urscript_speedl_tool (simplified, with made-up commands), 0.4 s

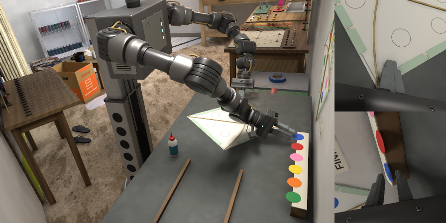R 394 659 837, 84 38 -39, -34 93 16, 22. L 289 697 1195, -24 82 -52, -91 0 41, 0. Base. Camera 713, -7 50 86, 99 14 0

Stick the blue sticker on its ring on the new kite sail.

right: speedl(in_tool([0.002, -0.004, 0.024, 0.00, 0.00, 0.00]), a=5)
right: rq_move(255)
left: speedl(in_tool([0.000, 0.000, 0.000, 0.00, 0.00, 0.00]), a=5)
left: rq_move(255)
set_base([0.000, 0.000, 0.000])
